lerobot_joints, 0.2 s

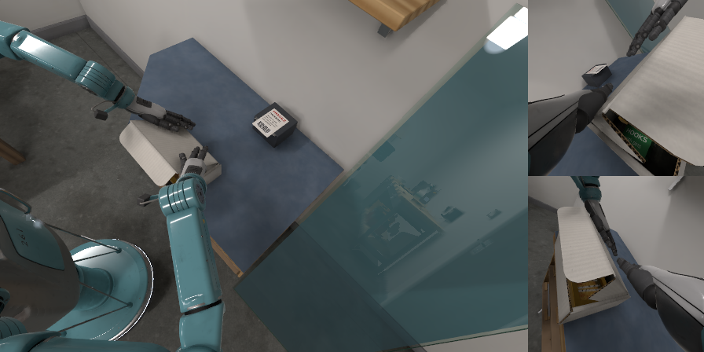R joints 98 56 -83 119 74 -56 28, 515 -150 104, 2 7 -100, 76 64 6, 30, tips 57 103 74, 26 144 97, 4 153 102. L joints 100 43 -96 108 68 -43 49, 548 74 56, -8 -26 -96, -87 49 -6, 29, tips 52 -105 74, 27 -144 97, 4 -153 102. Torso joints 208. Base. Camera 385 -418 735, 42 22 -88, 70 -69 16
{"right_j1.pos": 98.1, "right_j2.pos": 56.5, "right_j3.pos": -83.3, "right_j4.pos": 119.5, "right_j5.pos": 73.6, "right_j6.pos": -55.9, "right_j7.pos": 27.9, "right_grip.pos": 31, "right_thumb_x.pos": 57.0, "right_thumb_y.pos": 103.5, "right_thumb_z.pos": 74.3, "right_index_x.pos": 26.2, "right_index_y.pos": 143.5, "right_index_z.pos": 97.1, "right_middle_x.pos": 4.4, "right_middle_y.pos": 153.3, "right_middle_z.pos": 101.9, "left_j1.pos": 99.6, "left_j2.pos": 43.1, "left_j3.pos": -96.0, "left_j4.pos": 107.9, "left_j5.pos": 67.8, "left_j6.pos": -43.0, "left_j7.pos": 49.0, "left_grip.pos": 30, "left_thumb_x.pos": 52.2, "left_thumb_y.pos": -104.8, "left_thumb_z.pos": 74.3, "left_index_x.pos": 26.9, "left_index_y.pos": -143.7, "left_index_z.pos": 97.1, "left_middle_x.pos": 4.3, "left_middle_y.pos": -153.2, "left_middle_z.pos": 102.0, "t1.pos": 208.2, "forward.pos": 0.0, "left.pos": 0.0, "turn_left.pos": 0.0}

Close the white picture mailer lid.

{"right_j1.pos": 101.4, "right_j2.pos": 59.0, "right_j3.pos": -81.0, "right_j4.pos": 119.8, "right_j5.pos": 87.7, "right_j6.pos": -59.5, "right_j7.pos": 10.3, "right_grip.pos": 31, "right_thumb_x.pos": 56.7, "right_thumb_y.pos": 104.0, "right_thumb_z.pos": 74.4, "right_index_x.pos": 26.2, "right_index_y.pos": 143.5, "right_index_z.pos": 97.1, "right_middle_x.pos": 4.4, "right_middle_y.pos": 153.3, "right_middle_z.pos": 101.8, "left_j1.pos": 98.0, "left_j2.pos": 42.7, "left_j3.pos": -95.6, "left_j4.pos": 103.1, "left_j5.pos": 82.5, "left_j6.pos": -38.0, "left_j7.pos": 32.8, "left_grip.pos": 30, "left_thumb_x.pos": 54.3, "left_thumb_y.pos": -104.5, "left_thumb_z.pos": 74.3, "left_index_x.pos": 26.9, "left_index_y.pos": -143.1, "left_index_z.pos": 97.2, "left_middle_x.pos": 4.4, "left_middle_y.pos": -153.1, "left_middle_z.pos": 101.8, "t1.pos": 208.1, "forward.pos": 0.0, "left.pos": 0.0, "turn_left.pos": 0.0}
